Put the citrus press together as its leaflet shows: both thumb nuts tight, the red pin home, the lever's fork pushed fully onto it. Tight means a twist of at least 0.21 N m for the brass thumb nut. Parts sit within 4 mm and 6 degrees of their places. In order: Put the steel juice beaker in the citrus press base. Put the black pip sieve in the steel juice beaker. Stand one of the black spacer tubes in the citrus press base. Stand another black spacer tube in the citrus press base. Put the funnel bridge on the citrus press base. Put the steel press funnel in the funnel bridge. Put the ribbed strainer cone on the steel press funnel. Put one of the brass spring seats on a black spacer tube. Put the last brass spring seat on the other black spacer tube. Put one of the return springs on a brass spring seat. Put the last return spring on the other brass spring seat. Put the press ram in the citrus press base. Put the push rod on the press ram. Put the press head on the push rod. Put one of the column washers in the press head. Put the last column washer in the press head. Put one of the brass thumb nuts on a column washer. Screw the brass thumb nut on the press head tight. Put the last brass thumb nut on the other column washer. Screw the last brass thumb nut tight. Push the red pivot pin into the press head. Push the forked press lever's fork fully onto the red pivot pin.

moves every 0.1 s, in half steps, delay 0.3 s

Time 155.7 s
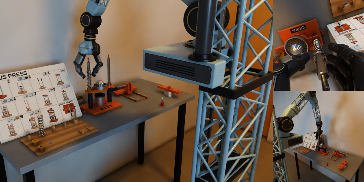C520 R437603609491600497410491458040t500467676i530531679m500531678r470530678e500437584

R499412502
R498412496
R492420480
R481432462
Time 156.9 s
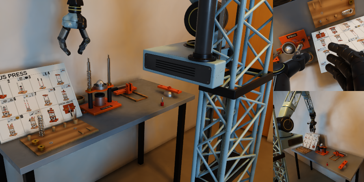C520 R423567583492600497410492458040t500467676i530531679m500531678r470530678e510418561

R452506403500500500500
R452512403
R450524405
R452532409498500499500
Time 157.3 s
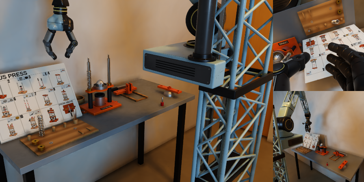C520 R413567562494600498410493457040t500467676i530531679m500531678r470530678e502419551

R458548415
R462562423500500500500
R469580440
R481594459500500500500
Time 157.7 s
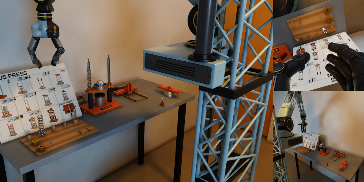C520 R402573542495600497410494458040t500467676i530531679m500531678r470530678e493424543

R490604480
R496608495
R502608501
R503604502
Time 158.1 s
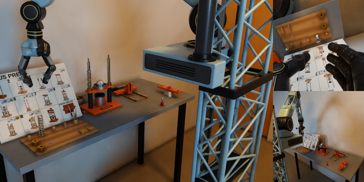C520 R396591530496600498410496458040t500467676i530531679m500531678r470530678e479435537

R500588503
R500566503
R502536501
hold
